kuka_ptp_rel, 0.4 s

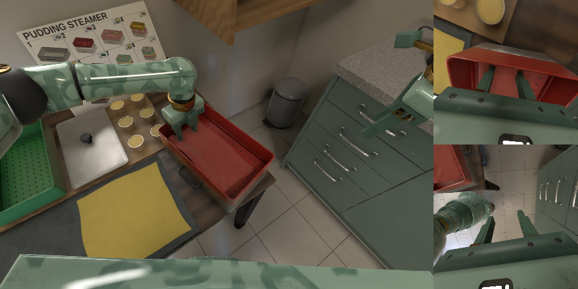R joints 81 75 -64 124 128 -111 40, 404 -316 1040, 11 13 -99, 70 -71 -1, 50. L joints 84 23 -97 82 109 -95 134, 506 110 855, -4 3 -100, 70 -71 -5, 45. Torso joints 328. Base. Head 2 57. Camera 140 2 1351, 55 2 -84, 4 -100 0

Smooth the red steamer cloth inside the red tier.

L: PTP_REL {A1 0.02, A2 0.90, A3 -0.10, A4 1.47, A5 -0.38, A6 0.21, A7 0.48}
L: GRIP(58.4)
